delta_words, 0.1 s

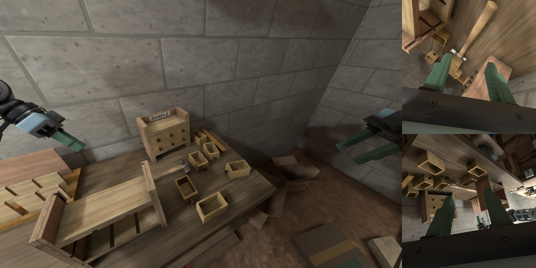R 388 234 258, -71 71 2, -6 -3 -100, 44. L -387 272 328, 59 81 4, -61 41 68, 50. Base. Head 1 35. Camera 1331, 0 57 82, 100 0 0

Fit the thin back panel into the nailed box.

R left 2 up 1 near 1 tipaway 1 ccw 5 tipleft 2 L left 7 down 9 away 8 tipnear 5 ccw 7 tipleft 2 E499500
